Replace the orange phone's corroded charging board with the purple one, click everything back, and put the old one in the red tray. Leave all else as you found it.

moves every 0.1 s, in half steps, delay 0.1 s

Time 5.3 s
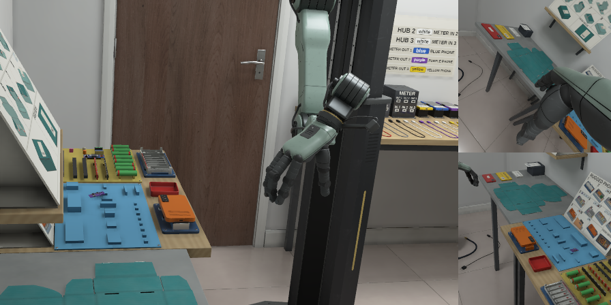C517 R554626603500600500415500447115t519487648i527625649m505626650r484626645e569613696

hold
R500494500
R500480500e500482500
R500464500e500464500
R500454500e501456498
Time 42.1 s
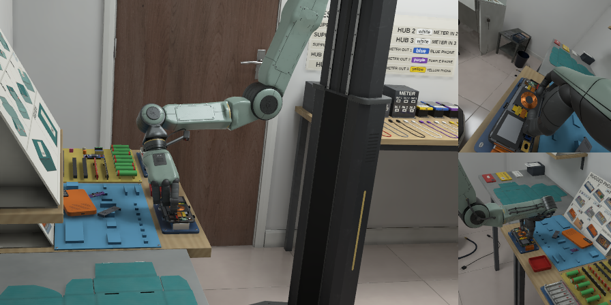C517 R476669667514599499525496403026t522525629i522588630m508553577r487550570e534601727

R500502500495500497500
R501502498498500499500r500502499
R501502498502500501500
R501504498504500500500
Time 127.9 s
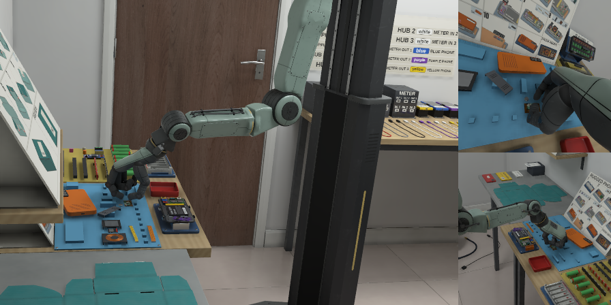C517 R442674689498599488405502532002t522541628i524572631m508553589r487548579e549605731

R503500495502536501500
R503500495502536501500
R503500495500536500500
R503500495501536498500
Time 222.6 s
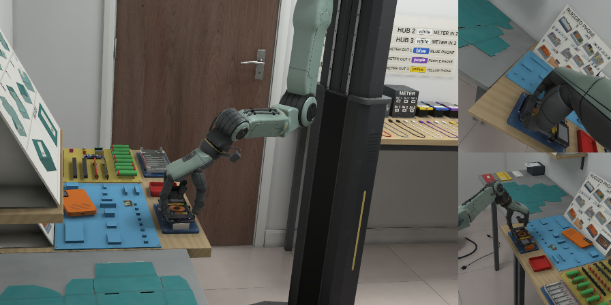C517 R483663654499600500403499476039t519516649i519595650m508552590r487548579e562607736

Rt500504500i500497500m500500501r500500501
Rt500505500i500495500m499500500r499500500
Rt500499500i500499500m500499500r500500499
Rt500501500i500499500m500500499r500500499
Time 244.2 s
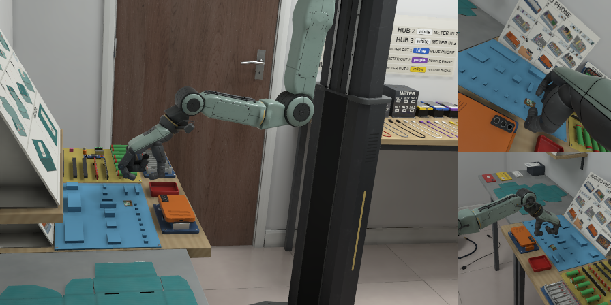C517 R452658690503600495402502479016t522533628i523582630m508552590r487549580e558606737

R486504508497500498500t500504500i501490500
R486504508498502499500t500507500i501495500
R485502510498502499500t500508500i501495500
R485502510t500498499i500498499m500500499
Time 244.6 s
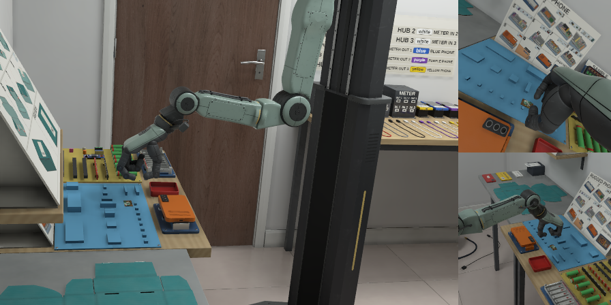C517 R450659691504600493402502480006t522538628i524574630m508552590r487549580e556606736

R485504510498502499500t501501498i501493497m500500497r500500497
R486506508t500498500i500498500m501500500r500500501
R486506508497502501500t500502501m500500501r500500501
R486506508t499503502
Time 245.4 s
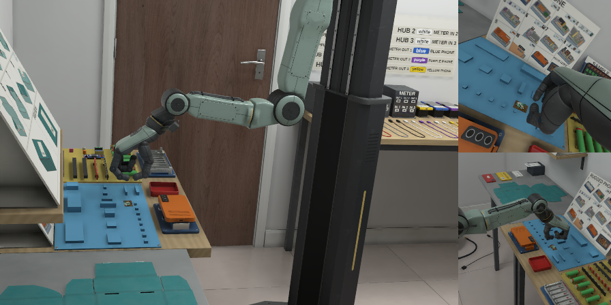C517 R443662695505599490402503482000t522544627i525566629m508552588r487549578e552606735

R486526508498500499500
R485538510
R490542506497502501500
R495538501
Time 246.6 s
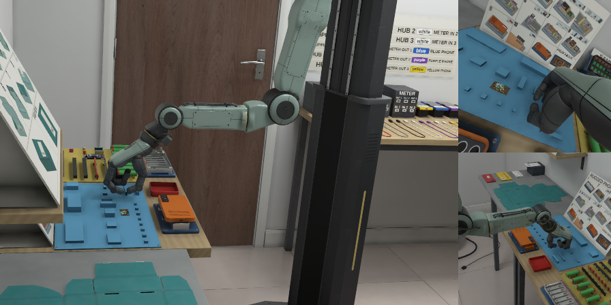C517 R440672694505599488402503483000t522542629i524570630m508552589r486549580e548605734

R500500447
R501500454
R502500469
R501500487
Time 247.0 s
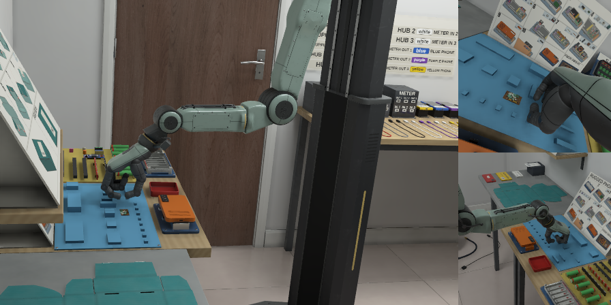C517 R440672684505599489402503483000t522542629i524570630m508552589r486549580e546605732

hold
R500500500
hold
R501500498
R501500487
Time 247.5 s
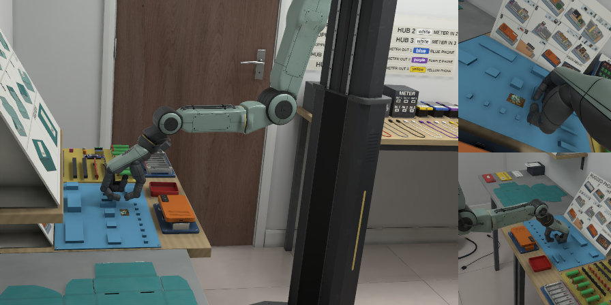C517 R440673683505599488402503483000t522542629i524570630m508552589r486549580e546605732

R499498477502500501500
R498498483
R499500493
hold
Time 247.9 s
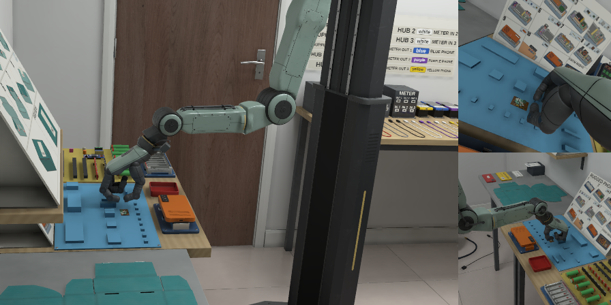C517 R440672680504599489402503483000t522542629i524570630m508552589r486549580e545604730

hold
R501504489
R502510476
R504512472499498502500
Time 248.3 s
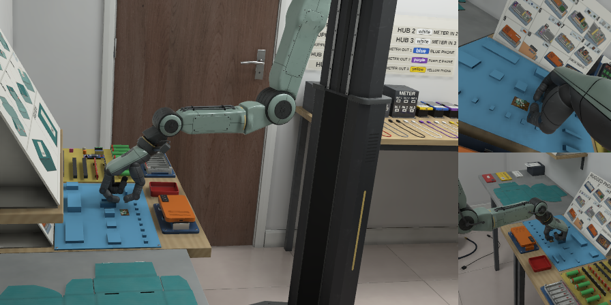C517 R441673678504599489402503483000t522542629i524570630m508552589r486549580e544604729

R504514477
R504516489
R502514497
R500508500
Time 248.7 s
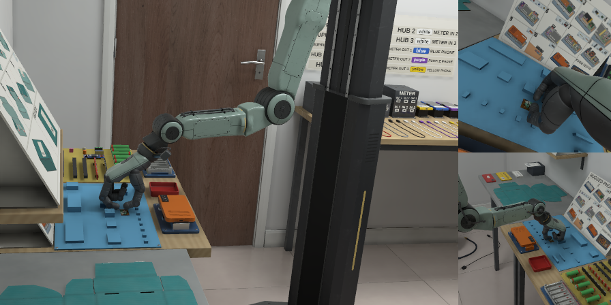C517 R441676674504599489402502482000t522542629i524570630m508552589r486549580e544604729

hold
R500502500t500502500i500499500
Rt500505500i500496500
hold
Rt500504500i501496500
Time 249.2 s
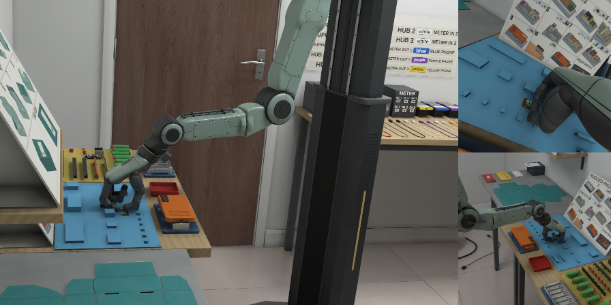C517 R441677674504599489402502482000t522546628i524568630m508552589r486549580e543604729

Rt500499500i500499500
Rt500501498i500497498m500500499r500500498
Rt501504497i501495497m500500496r500500496
Ri501495497
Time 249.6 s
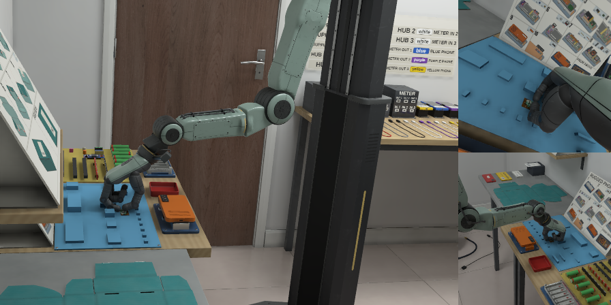C517 R441677674504599489402502482000t522545628i525567631m508552588r486549578e543604729

R500500500t501506498m500500496r500500496
R500492500m500500496r500500497
R500484500m500500496r500500497
R500480500499500497500m500500496r500501497
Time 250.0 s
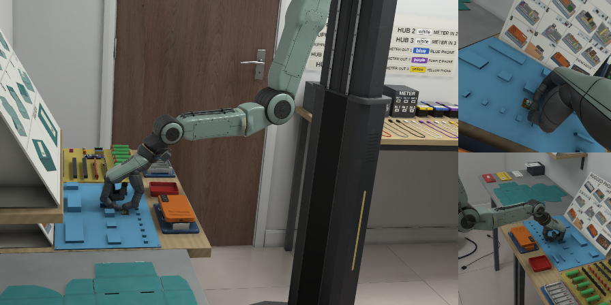C517 R441675674504599489402502482000t522545629i525567631m508552582r487549574e544604729

R500480500
Rm500500496r500501497
R500496500
Rm500501497r500501497
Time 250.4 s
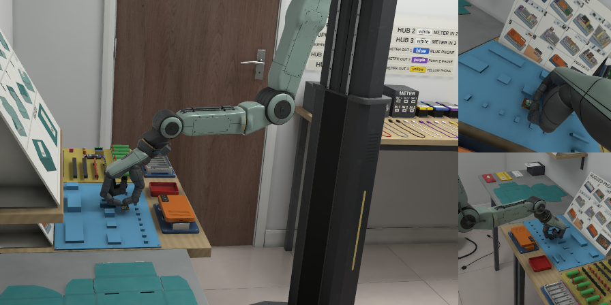C517 R441673674505599488402503482000t522545629i525567631m508552578r486550570e544604729

hold
R501498503
R506490513500494500500m500501499r500501499
R515484529500486500500
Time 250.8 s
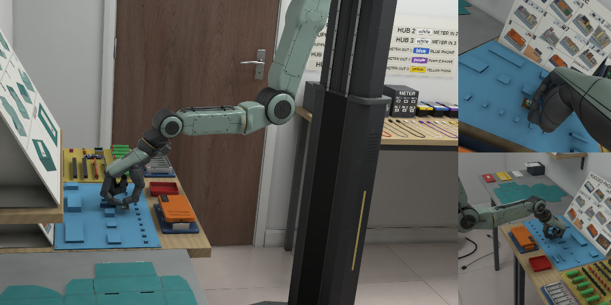C517 R442672675505599489402503480000t522545629i525567631m508554576r486551568e545604730

R527488550500476500500
R534494565499468502500
R539498573499464502500
R539500573500464500500
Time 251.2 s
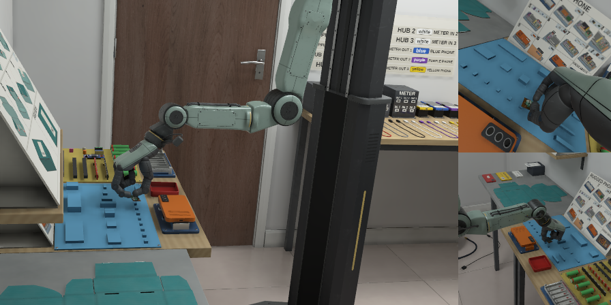C517 R449670689506599490409501459000t522545629i525567631m508554576r486552567e553606736

R537500572500464500500
R537500572500464500500
R539502573500464500500
R539502573500464500500
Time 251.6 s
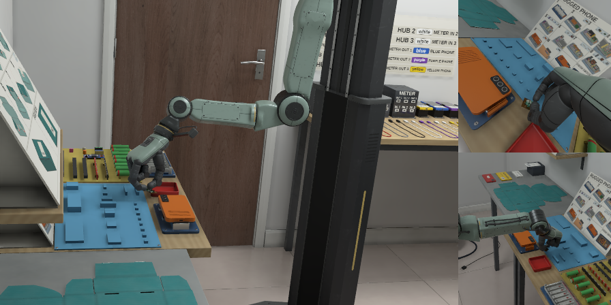C517 R457670704507599491423500436000t522545629i525567631m508554576r486552567e558606739

R536502571501464498500
R532500564501468498500
R525500549501476498500
R516502532501484498500
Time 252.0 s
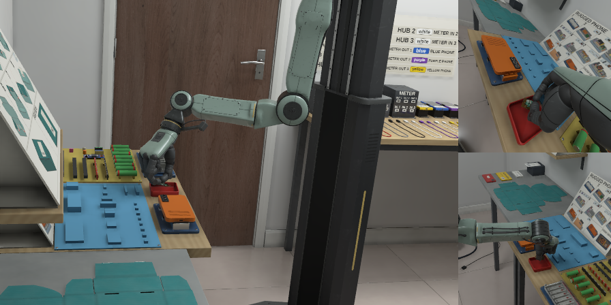C517 R464670718508599492440499420000t522545629i525567631m508554576r486552567e559607740

R508502518
R501500505501498498500
R500500500
hold
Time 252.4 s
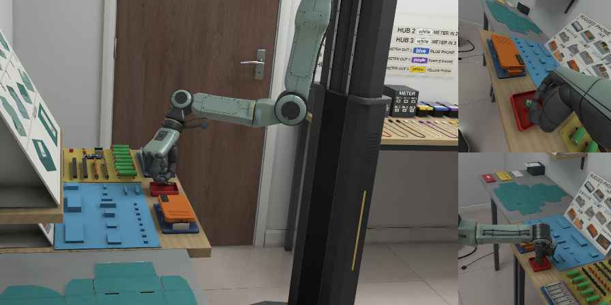C517 R465670720509599493443499418000t522545629i525567631m508554576r486552567e558606740

R500502500501500498500
R501512498
R502522497
R501526498
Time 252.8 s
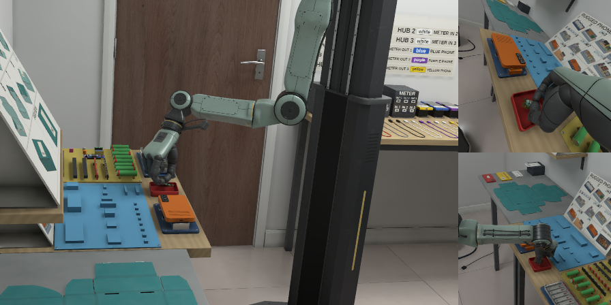C517 R466672720510599493443500418000t522545629i525567631m508554576r486552567e557606740

R500524500
R500518500
R500512500t501504498i501496498
R500506500t500501499i500499499
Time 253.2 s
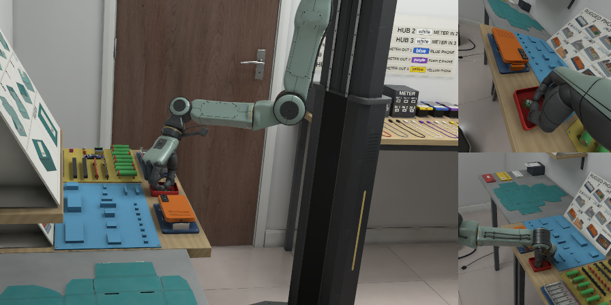C517 R466677720510599493443500418000t522545629i525567631m508554576r486552567e557606740

Rt500499500i500501500
hold
Rt500498500i500501500
Rt500496500i499504500m500499505r500498504
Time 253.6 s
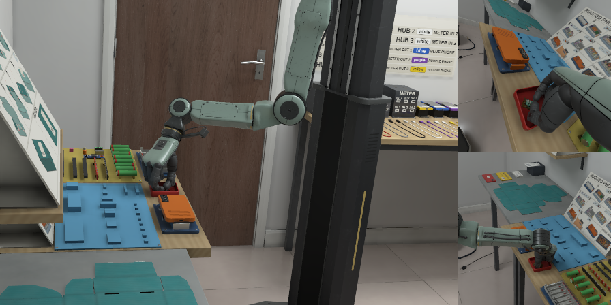C517 R466677720510599493443500418000t522544628i525568631m508554576r486552567e557606740

Rm500498509r500499506
Rm500498509r500499506
Rm500500503r500499507
Rm500500503
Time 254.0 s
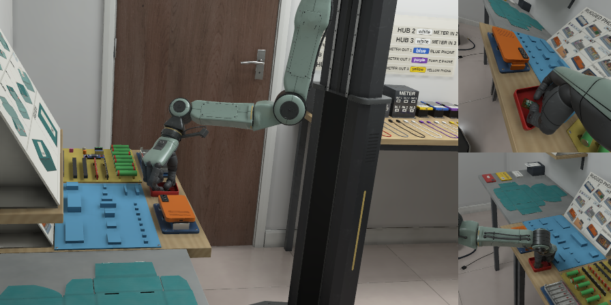C517 R466677720510599493443500418002t522541628i524572631m508552585r487550575e557606740

Rm500500503r500499503
Rm500500503
hold
R500498500
R500480500t500499501
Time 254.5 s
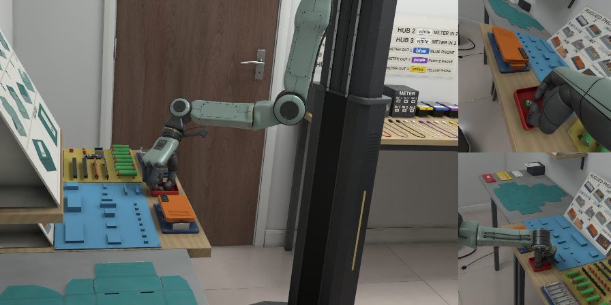C517 R466677720510599493443500418002t522541628i524572631m508552587r487549578e557606740

R500460500t500498501i500502500m500500501
R506446501t500494500i500505500r500500501
R517436503t500492500i499508500m500500502
R527422506t500493500r500500501
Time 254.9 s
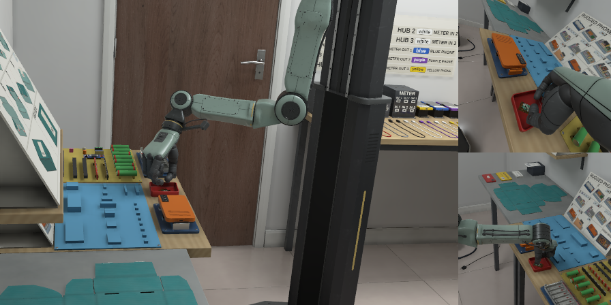C517 R467667720509599494443500418008t522537629i524576631m508552588r487549579e560607740

R530416508t500496500r500500501
R527430506
R516452504
R508478502
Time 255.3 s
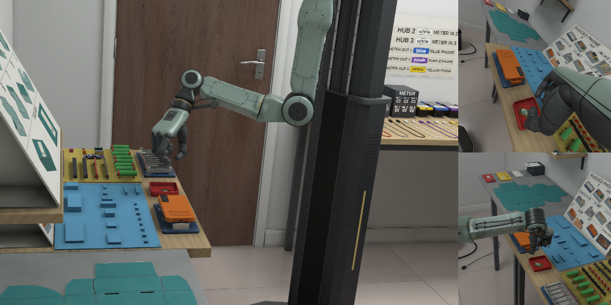C517 R472651722509599494443500418016t522532629i523581631m508552589r487549580e564607739

R502494501
hold
hold
hold
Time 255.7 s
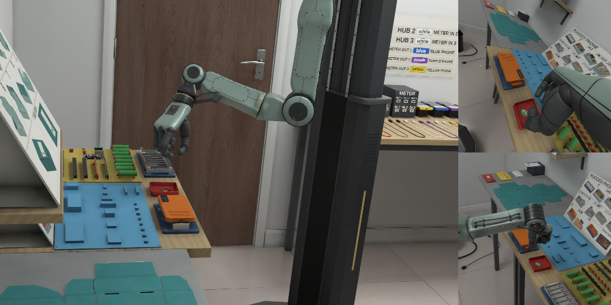C517 R473649722510599493443500418016t522532629i523581631m508552589r487549580e564607739

hold
hold
hold
hold
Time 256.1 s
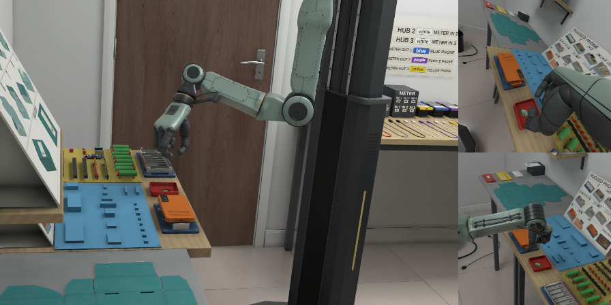C517 R473649722510599493443500418016t522532629i523581631m508552589r487549580e564607739

hold
hold
hold
hold
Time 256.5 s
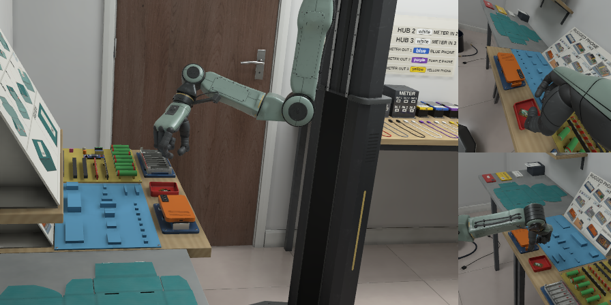C517 R473649722510599493443500418016t522532629i523581631m508552589r487549580e564607739

done
